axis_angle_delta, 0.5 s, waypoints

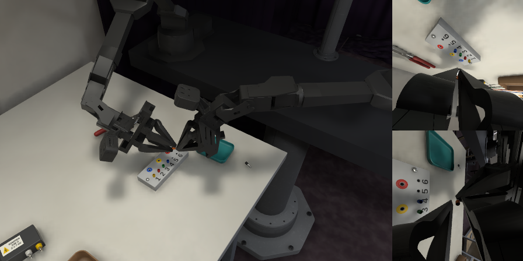R 494 -149 889, -32 81 -49, -28 41 87, 16. L 480 -130 889, 41 -56 -71, 82 57 3, 3. Camera 846 181 1433, -57 -41 -71, -58 82 -1

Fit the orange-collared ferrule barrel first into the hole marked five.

right position: 0.0 -0.1 -0.1; rotation: -0.29 -0.19 0.94 0.7; gripper: 0.0
left position: 0.0 0.0 0.0; rotation: 0.64 0.56 -0.53 0.2; gripper: 1.8
